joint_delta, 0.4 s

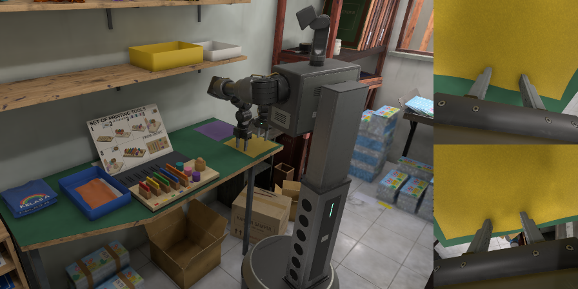R joints 82 12 -124 81 -54 -3 58, 522 -144 15, 0 0 -100, 98 22 0, 50. L joints 79 2 -120 83 -59 -8 -85, 475 52 14, 1 0 -100, -98 -22 -1, 50. Torso joints 822. Base. Camera -882 1077 895, 76 -47 -46, -52 -85 2

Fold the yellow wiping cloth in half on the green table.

R493497498486504502492500 L496498498491503502494500 B500500500
